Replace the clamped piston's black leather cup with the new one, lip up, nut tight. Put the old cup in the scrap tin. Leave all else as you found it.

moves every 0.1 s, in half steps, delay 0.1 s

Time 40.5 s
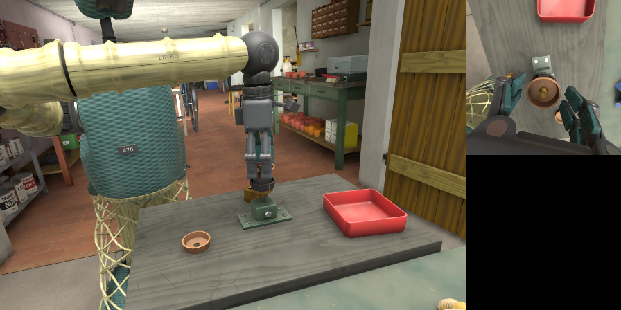C519 R512555393500600500481500402074e397500358

hold
hold
hold
hold
R500496500
R499488502500500500493
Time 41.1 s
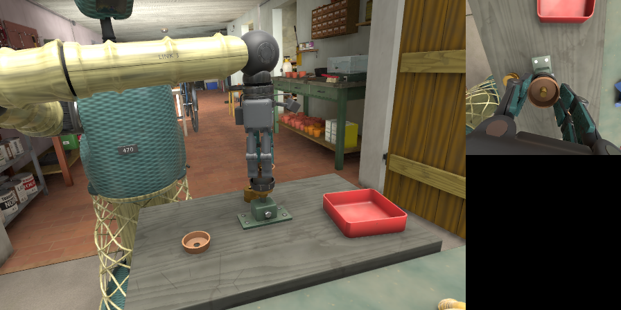C519 R512555393500600500481500402052e397500358

R500476503500500500504
R502468501
R500472500e500490503
R500482500e497496500
R500492500e500500500
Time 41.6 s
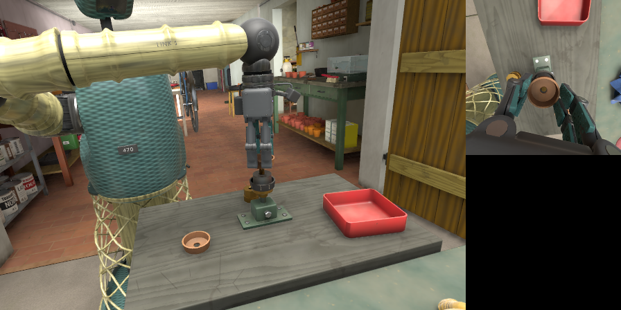C519 R512549393500600500481500402052e397497359

hold
hold
hold
R501488490
R505480475
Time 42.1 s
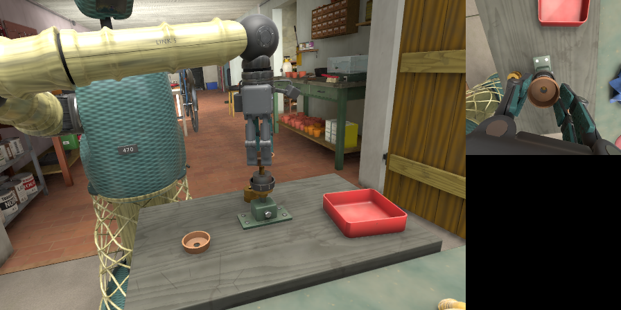C519 R512548393500600500481500402052e397497359

R509484447e496498499
R512500421498502499500e494510495
R515532412e497524492
R514562420e501538490
R511586438500502500500e502550489
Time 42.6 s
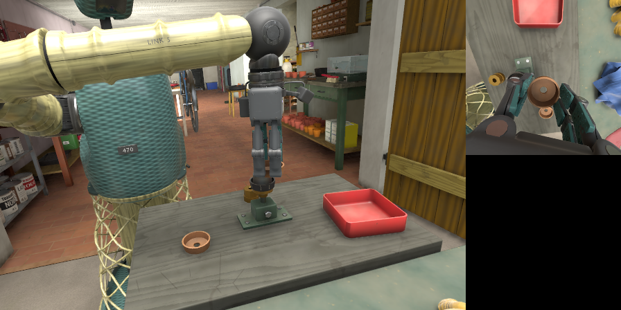C519 R515550375500600500480500402052e396498359

R508598454e502554489
R506604471e503556490
R503604484497502500500e502554491
R501588493e498546493
R500564497e501534496
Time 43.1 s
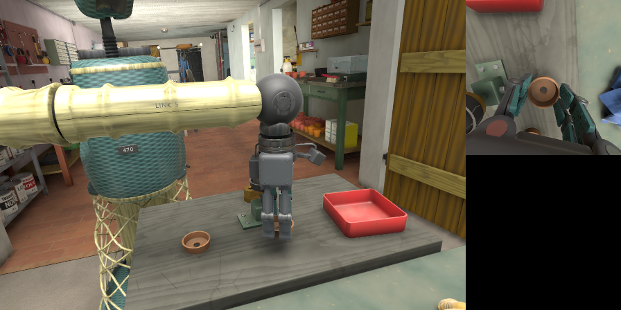C519 R517577366499600500478500402052e397513356

R500540500
R499520502
R499508502
hold
hold
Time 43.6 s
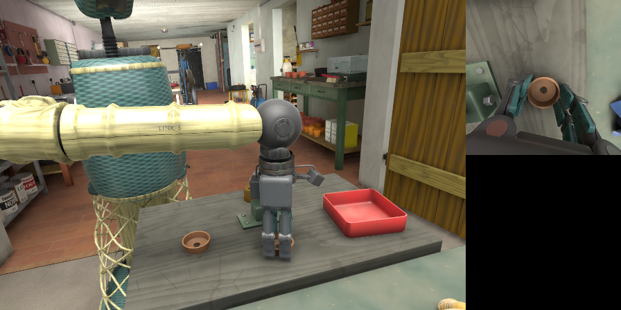C519 R516584365500600500478500402052e397518355

R502500501500500500522
hold
hold
R500500500
R500492500
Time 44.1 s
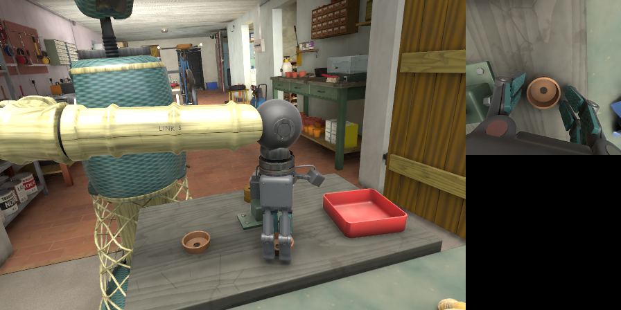C519 R517584366500600500478500402074e397518355

R500480500
R499458502e499480502
R500432503e499466504
R499412507500498500484e498456506
R497402516e496452507
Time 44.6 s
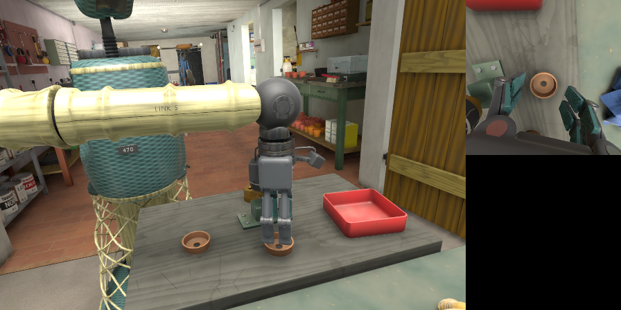C519 R517573366500600500478500402074e397513356

R496400526e499448510
R494406537e501450511
R491422556500498500500e499456510
R488444572e498464509
R488476579502498501500e502478507
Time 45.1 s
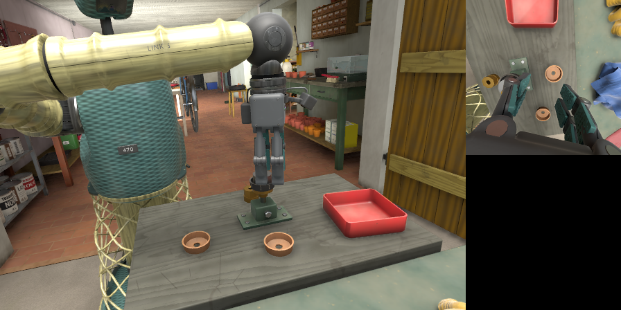C519 R515549376500600499480499402058e396500358

R488510579e503496503
R490536567e504512498
R493550542e504524495
R498548517e504524495
R499536504e501518496
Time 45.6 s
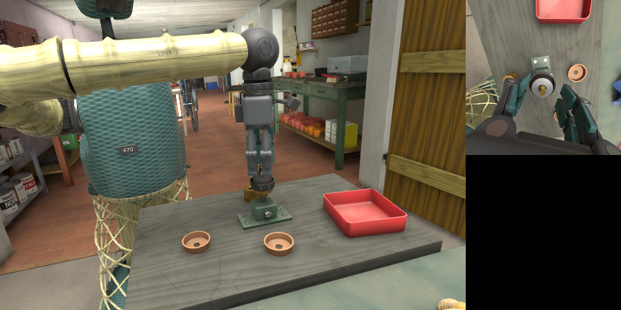C519 R512555393500600500480500402058e397499359

R500520500500498500500e500510497
Re501506498
hold
hold
R499500502500500500475
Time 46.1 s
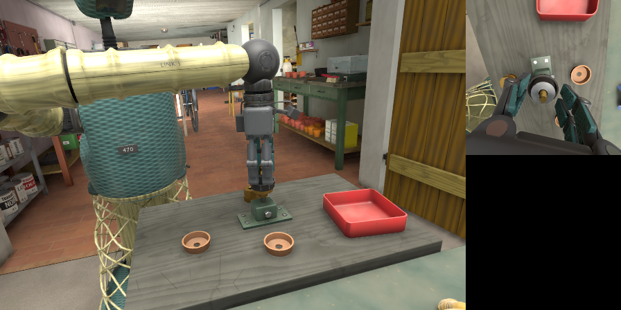C519 R512559393500600500481500402058e397502358

hold
hold
hold
hold
R500500500500500500493
R500500500500500500504
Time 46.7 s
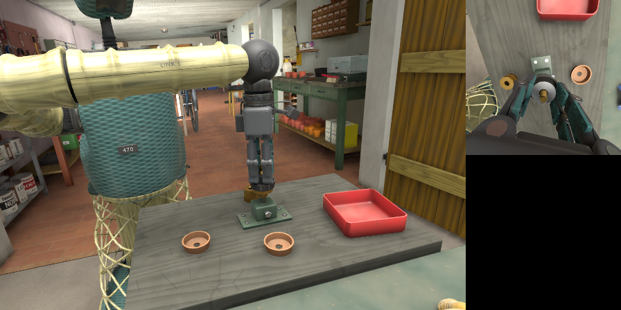C519 R512559393500600500481500402039e397502358

hold
hold
hold
hold
R500486500
R500470500
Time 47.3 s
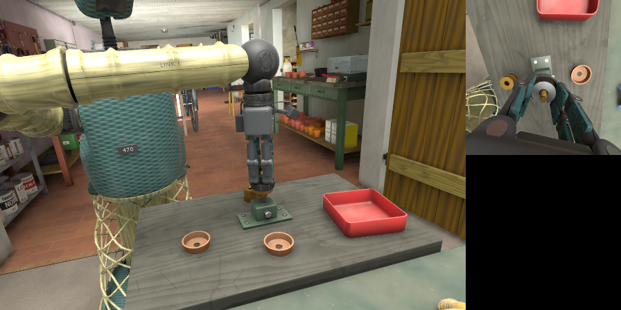C519 R512559393500600500481500402039e397502358

R499452502e498476506
R499442502e499474507
R500448500e499476507
R502462501e500482506
R500482500
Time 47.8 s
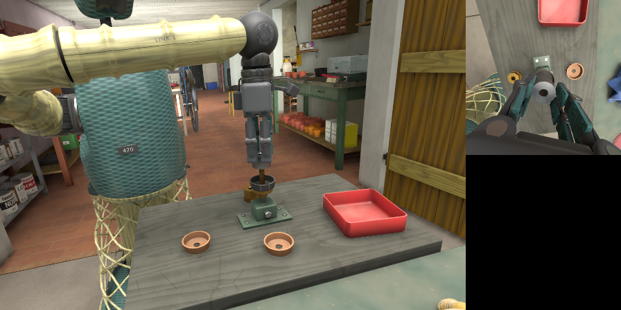C519 R512546393500600500481500402039e397496359

R500494500
hold
hold
R495488506
R484480513
R460488529e471492491
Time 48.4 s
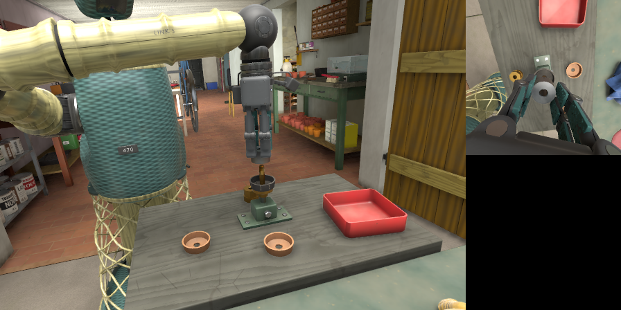C519 R511543394500600500481500402039e396494360

R438506544e461500485
R430536551e456512481
R432562552e460524479
R444582544e470536480
R454594535e479542482
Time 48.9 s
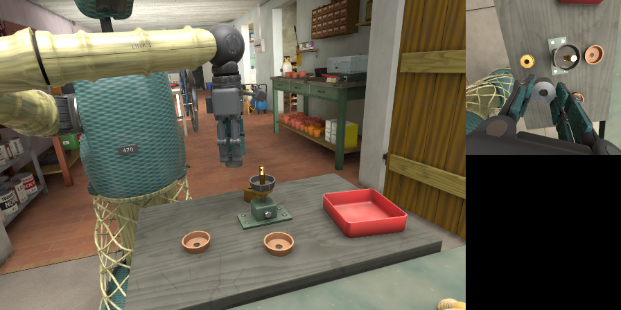C519 R495552406500600499481500402039e386496356

R466602524e487550484
R479600516e493550486
R489586509e502546491
R496564505e502536494
R499540502e503522497
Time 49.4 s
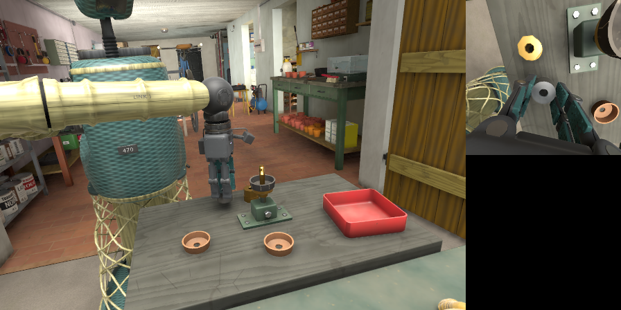C519 R488577411500600500481500402039e384508352

R500520500e501510498
R500508500e498502499
Re500502500
hold
hold
